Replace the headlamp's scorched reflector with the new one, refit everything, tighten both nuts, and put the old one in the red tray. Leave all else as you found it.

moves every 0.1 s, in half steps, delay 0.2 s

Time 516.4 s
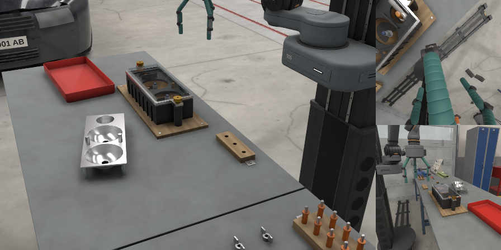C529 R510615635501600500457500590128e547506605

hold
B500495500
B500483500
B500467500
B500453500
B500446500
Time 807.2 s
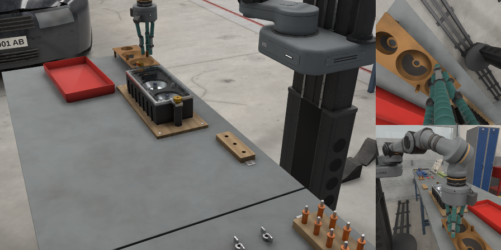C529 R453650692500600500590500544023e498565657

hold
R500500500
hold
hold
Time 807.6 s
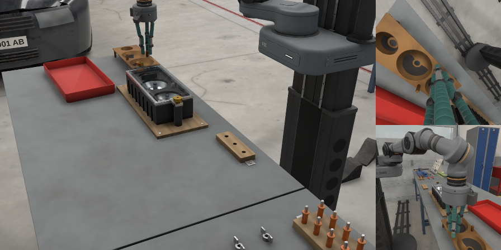C529 R453650693500600500590500544015e498565657

hold
hold
hold
hold
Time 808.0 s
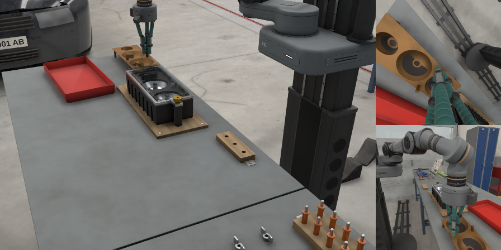C529 R453650693500600500590500544011e498565657

hold
R500478500501500502500
R500452500
R500422500501500504500
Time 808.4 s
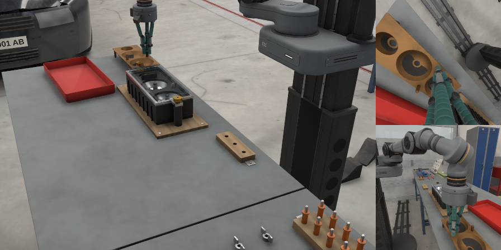C529 R453650692500600500590500544011e498563656

R500404500501500504500
R500392500503500503500
R500396494503500503500
R495420474
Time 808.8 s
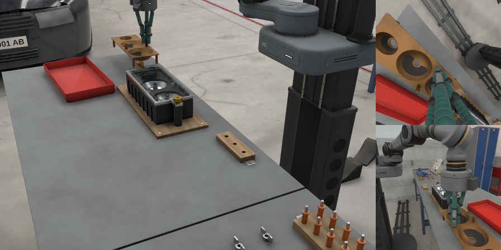C529 R453633693498600501590501544011e501550655

R489444453501498502500
R480472422500498500500e500446455
R475490398
R474500384499498498500
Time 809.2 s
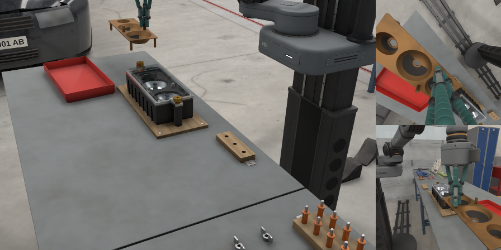C529 R451617686496600503590502544011e502538648

R472500378497496499500
R470500374
R470500374497498499500
R471500376
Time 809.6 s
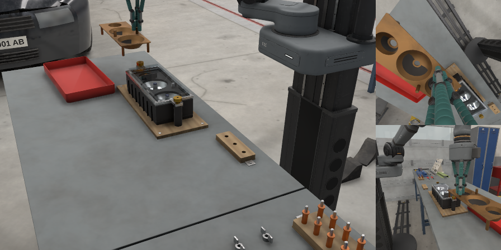C529 R445617660497600502589501546011e499529633

R471502376497498499500
R470502374497496499500
R471500376497496499500
R471500376
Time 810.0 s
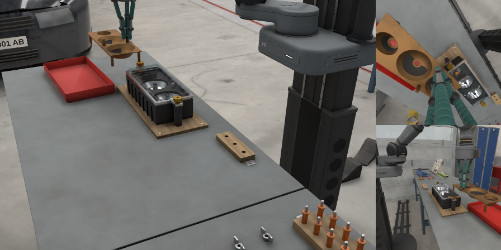C529 R439618633499600501588501547011e494527617

R472500380498498501500
R473500393498496501500
R477500410
R484500433
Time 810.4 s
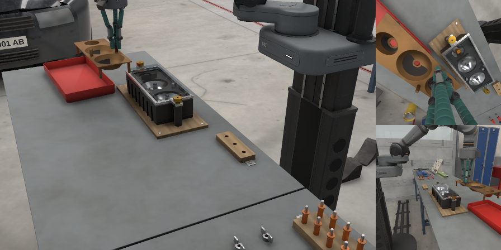C529 R433618607499600500587500549011e489529602

R490500457
R494498479
hold
R500500500500500500500
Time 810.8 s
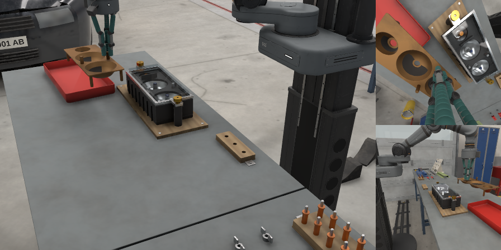C529 R429618594499600500587500550011e487531595

R501500502
hold
hold
R500498500500500500500
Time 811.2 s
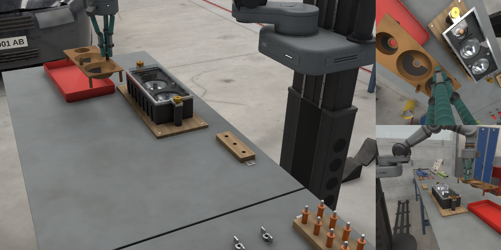C529 R429618594500600500587500550011e487532595

B500497500
B500487500
B500474500
B501460500
B501449500
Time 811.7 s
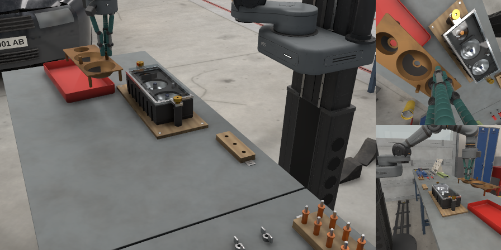C529 R427618597500600501587500550011e485532600

B500442501
B499439501
B500439501
B501443500
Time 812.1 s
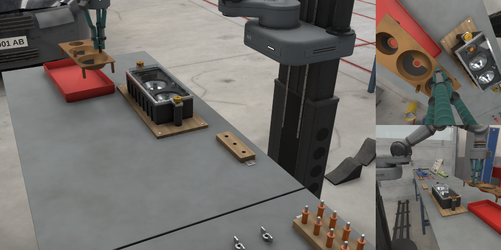C529 R416618620500600500587500550011e474532621

B500449500
B499459500
B500471500
B501485500
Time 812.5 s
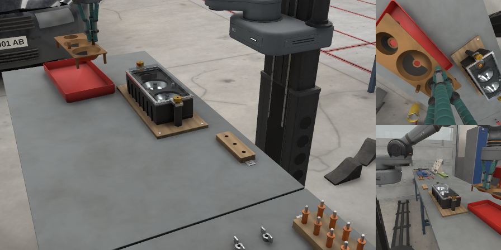C529 R406618641500600500587500550011e464532642

R500498494
hold
hold
hold
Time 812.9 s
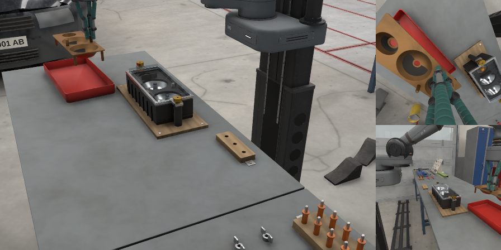C529 R405618644500600500587500550011e462532645

hold
hold
hold
hold
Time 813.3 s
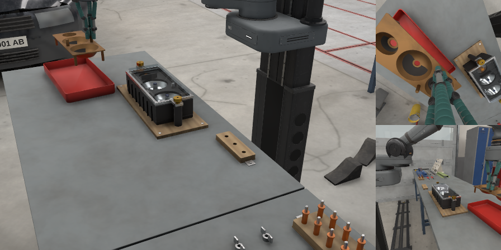C529 R405618644500600500587500550011e463532645

R501526502
R499554503
R498574505499502503500
R499580503
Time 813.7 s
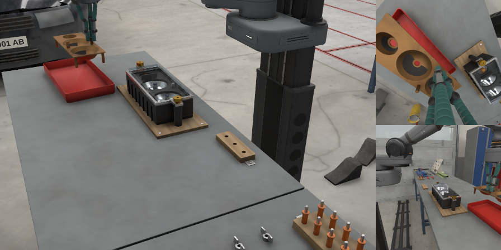C529 R405624644500600500587500550011e462534645

R501580502
R501572502
R498560501
R498546501
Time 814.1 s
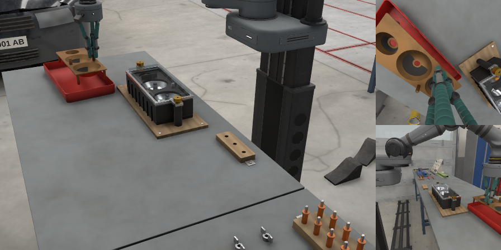C529 R405641644499600500587501549011e458540646

R500532500
R500522500
R500512500
hold
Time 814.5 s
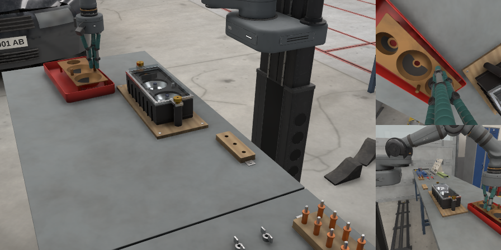C529 R405649644499600500587501549011e456545646

hold
R500504500500500500517
hold
hold
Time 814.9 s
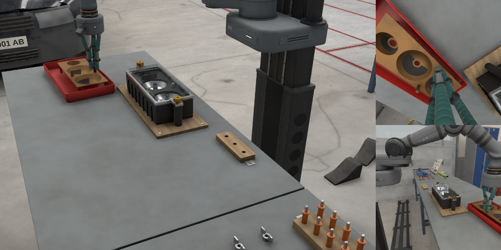C529 R405649644499600500587501549011e456545646

hold
hold
hold
R500488500
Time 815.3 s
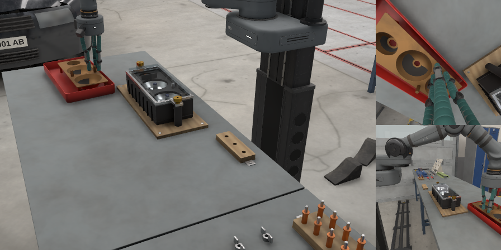C529 R405650644499600500587501549028e456545646

R500464500
R506440500500500500540
R517422500500500500540
R540418500500500500540
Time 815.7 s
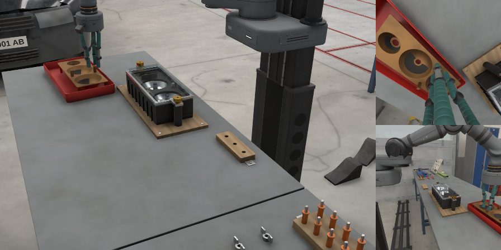C529 R405645644498600500587502549028e457543646

R571426497499500498540
R592434496499500498534
R597440496
R582452497
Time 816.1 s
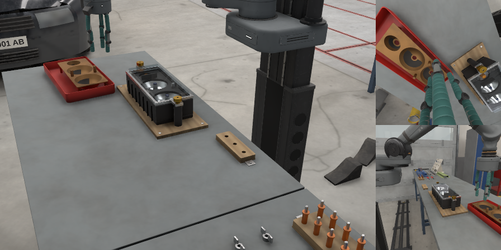C529 R416628644498600499587502549056e467527647

R560466495e550464509
R535482498
R515494501
R502500499
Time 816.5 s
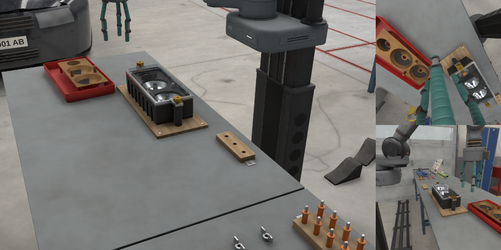C529 R432618643497600499587502549077e483512648

hold
hold
hold
hold
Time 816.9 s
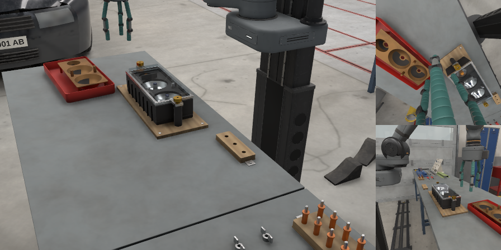C529 R432618643499600499587502549077e483513648

hold
hold
hold
hold
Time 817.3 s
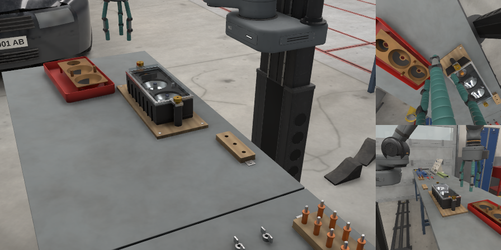C529 R432618643499600499587501549077e483513648

hold
hold
hold
hold
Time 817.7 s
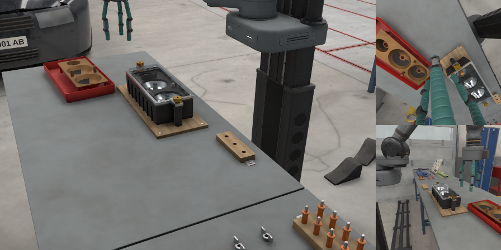C529 R432618643499600499587502549077e483513648

done
